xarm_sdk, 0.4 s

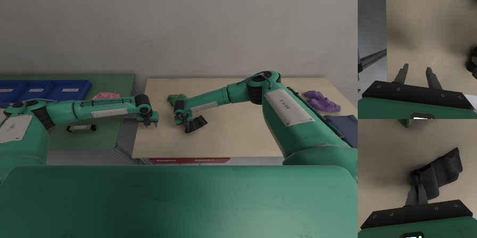R 529 -51 829, 3 -21 -98, 17 -96 21, 8. L 490 172 901, 0 -1 -100, -1 -100 1, 49. Base. Head 0 57. Camera 126 2 1547, 54 0 -84, 0 -100 0
right.set_servo_cartesian([528.9, -50.6, 829.1, 167.8, 0.5, 10.2])
right.set_gripper_position(58)
left.set_servo_cartesian([489.5, 171.9, 901.3, 179.4, -0.1, -0.4])
left.set_gripper_position(376)
base.move(0.0, 0.0, 0.0)
head.move(0.1, 57.3)

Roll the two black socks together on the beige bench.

right.set_servo_cartesian([533.9, -65.6, 854.1, 178.1, 0.5, 11.3])
right.set_gripper_position(33)
left.set_servo_cartesian([489.4, 171.2, 901.6, 179.5, -0.1, -0.4])
base.move(0.0, 0.1, 0.0)
head.move(0.2, 57.3)
